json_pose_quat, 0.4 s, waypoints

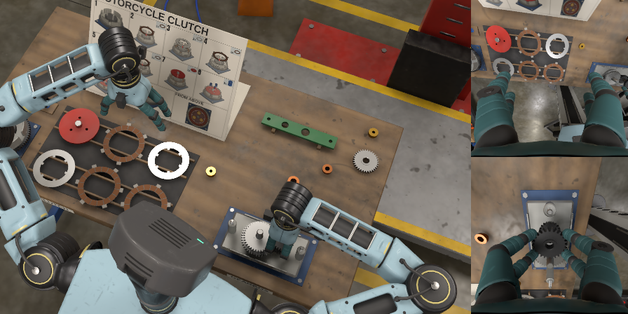R 321 -179 97, 0 0 -100, -100 10 0, 36, tips 19 -26 130, 19 27 130, -19 27 131, -19 -26 131. L 433 199 308, 0 0 -100, 0 -100 0, 112, tips 19 66 131, 19 -66 131, -19 -66 131, -19 66 131. Base. Camera -161 -191 1466, 43 12 -90, 29 -96 1
{"right": {"position": [0.321, -0.179, 0.097], "rotation": [0.001, -0.672, 0.741, -0.002], "gripper": 0.036, "thumb": [0.019, -0.026, 0.130], "index": [0.019, 0.027, 0.130], "middle": [-0.019, 0.027, 0.131], "ring": [-0.019, -0.026, 0.131]}, "left": {"position": [0.433, 0.199, 0.308], "rotation": [0.001, 1.000, 0.000, 0.001], "gripper": 0.112, "thumb": [0.019, 0.066, 0.131], "index": [0.019, -0.066, 0.131], "middle": [-0.019, -0.066, 0.131], "ring": [-0.019, 0.066, 0.131]}, "base": [0.000, 0.000, 0.000]}

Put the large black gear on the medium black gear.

{"right": {"position": [0.322, -0.179, 0.071], "rotation": [0.002, -0.672, 0.741, -0.002], "gripper": 0.022, "thumb": [0.018, -0.013, 0.126], "index": [0.020, 0.003, 0.122], "middle": [-0.018, 0.003, 0.123], "ring": [-0.018, -0.003, 0.123]}, "left": {"position": [0.433, 0.199, 0.307], "rotation": [-0.001, 1.000, 0.001, -0.001]}}
